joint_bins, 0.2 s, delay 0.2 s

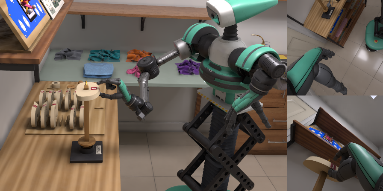R joints 67 16 -89 77 -63 -94 103, 638 -56 318, 93 -36 2, -2 0 100, 19, tips 15 23 125, 15 69 126, 7 45 69, -10 41 61, -22 40 55. L joints 70 97 -42 97 108 -101 -43, 338 494 362, -23 27 -93, -60 72 36, 96, tips 15 12 123, 21 -106 124, 4 -106 125, -13 -107 122, -28 -104 102. Torso joints 285. Base. Camera 1141 1220 910, -44 -80 -41, -88 46 6

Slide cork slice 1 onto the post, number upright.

125 124 120 116 128 123 139 45 128 128 127 128 128 128 128 128 129 128 128 128 128 128 129 128 128 128 128 128 128 128 255 128 128 128 128 128 128 128 128 128 128 128 128 128 128 128 128 128 128 128
